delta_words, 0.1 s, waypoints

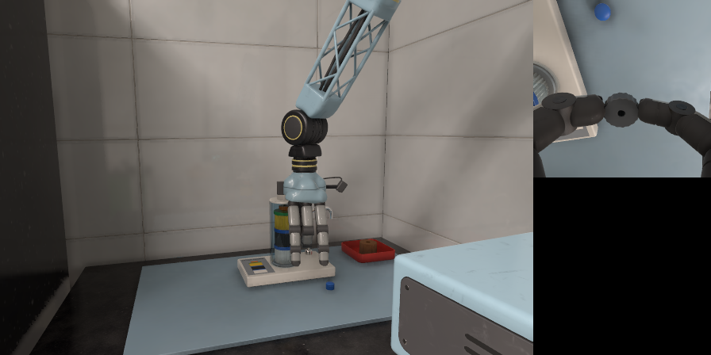R 88 271 819, 0 100 1, 3 1 -100, 26, tips 0 -27 157, 30 96 176, 0 23 160, -30 96 176. Camera 415, 0 13 99, 100 1 0

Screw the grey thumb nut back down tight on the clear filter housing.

R left 4 up 81 away 16 tipnear 1 ccw 9 close 14t500504498i500500500m500493497r500500500
